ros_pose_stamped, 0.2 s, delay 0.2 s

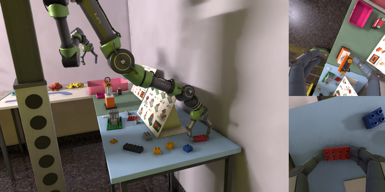R 564 -369 23, -6 -11 -99, -93 36 1, 63, tips 0 -40 145, 12 40 147, -12 40 146. L 325 613 363, 0 0 -100, 100 8 0, 84, tips 0 51 146, 12 -50 147, -12 -50 147. Base. Camera -111 -1032 492, 47 84 -26, 86 -50 -6
right_pose: {position: {x: 0.5636, y: -0.3690, z: 0.0232}, orientation: {x: 0.564, y: -0.824, z: 0.028, w: 0.053}}
right_gripper: {position: 0.0630}
right_thumb: {thumb_x: 0.0000, thumb_y: -0.0401, thumb_z: 0.1453}
right_index: {index_x: 0.0115, index_y: 0.0401, index_z: 0.1466}
right_middle: {middle_x: -0.0115, middle_y: 0.0399, middle_z: 0.1464}
left_pose: {position: {x: 0.3247, y: 0.6128, z: 0.3635}, orientation: {x: -0.679, y: -0.734, z: -0.001, w: 0.000}}
left_gripper: {position: 0.0838}
left_thumb: {thumb_x: 0.0000, thumb_y: 0.0508, thumb_z: 0.1456}
left_index: {index_x: 0.0115, index_y: -0.0501, index_z: 0.1468}
left_middle: {middle_x: -0.0115, middle_y: -0.0500, middle_z: 0.1468}
base: {forward: 0.0000, left: 0.0000, turn_left: 0.000}

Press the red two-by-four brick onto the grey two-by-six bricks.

right_pose: {position: {x: 0.5639, y: -0.3694, z: 0.0235}, orientation: {x: 0.564, y: -0.824, z: 0.028, w: 0.053}}
right_gripper: {position: 0.0432}
right_thumb: {thumb_x: 0.0000, thumb_y: -0.0149, thumb_z: 0.1395}
right_index: {index_x: 0.0115, index_y: 0.0207, index_z: 0.1437}
right_middle: {middle_x: -0.0115, middle_y: 0.0205, middle_z: 0.1435}
left_pose: {position: {x: 0.3244, y: 0.6129, z: 0.3634}, orientation: {x: -0.679, y: -0.734, z: -0.001, w: 0.000}}
left_gripper: {position: 0.0844}
left_thumb: {thumb_x: 0.0000, thumb_y: 0.0508, thumb_z: 0.1453}
left_index: {index_x: 0.0115, index_y: -0.0498, index_z: 0.1467}
left_middle: {middle_x: -0.0115, middle_y: -0.0498, middle_z: 0.1467}
